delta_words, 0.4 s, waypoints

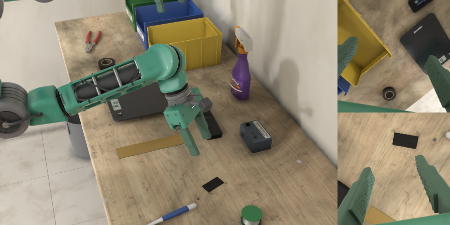R 65 769 879, 36 91 -18, -47 1 -88, 62. L -5 592 1361, 18 96 -22, -57 -8 -81, 104. Base. Camera 866, -1 60 80, 100 2 0

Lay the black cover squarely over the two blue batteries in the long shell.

R right 26 down 62 near 41 tipnear 4 cw 25 tipright 4 L right 0 B500500500
